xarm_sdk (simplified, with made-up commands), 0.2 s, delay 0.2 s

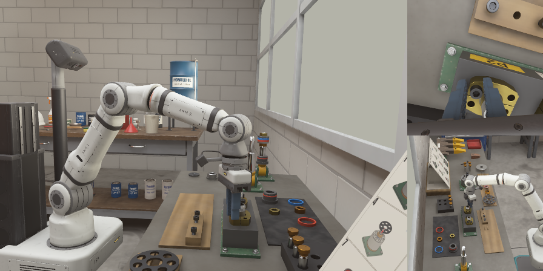R 628 -163 92, 1 0 -100, -45 89 0, 21. Base. Camera 679 -957 397, -16 98 -13, 99 17 2
arm.set_servo_cartesian([627.6, -162.5, 92.5, -179.9, 0.3, -153.3])
arm.set_gripper_position(163)
base.move(0.0, 0.0, 0.0)

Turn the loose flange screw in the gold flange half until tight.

arm.set_servo_cartesian([633.6, -166.7, 91.5, -179.9, 0.4, -100.7])
base.move(-0.1, 0.0, 0.0)
